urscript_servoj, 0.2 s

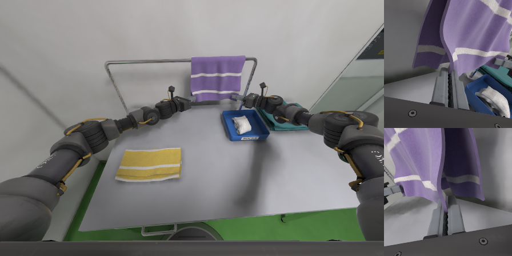R joints 79 37 -114 52 27 33 -71, 785 -252 974, 60 79 -15, 76 -62 -20, 3. L joints 67 20 -83 72 2 -8 -97, 767 -7 975, 71 -69 -14, -66 -72 20, 3. Torso joints 707. Base. Head 0 47. Camera 129 0 1403, 68 0 -73, 0 -100 0
servoj([1.3778, 0.6394, -1.9962, 0.9131, 0.4766, 0.5768, -1.2385]) # right
rq_move(248) # right
servoj([1.1727, 0.3479, -1.4570, 1.2606, 0.0431, -0.1355, -1.6991]) # left
rq_move(247) # left
set_torso([0.707])
set_base([0.000, 0.000, 0.0000])
set_head([-0.0013, 0.8217])

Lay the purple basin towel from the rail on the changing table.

servoj([1.4143, 0.6976, -1.9705, 1.0109, 0.4100, 0.6064, -1.1094]) # right
rq_move(255) # right
servoj([1.1625, 0.3910, -1.3928, 1.3538, -0.0314, -0.1475, -1.5410]) # left
rq_move(245) # left
set_base([0.000, 0.000, -0.0002])
set_head([-0.0031, 0.8221])
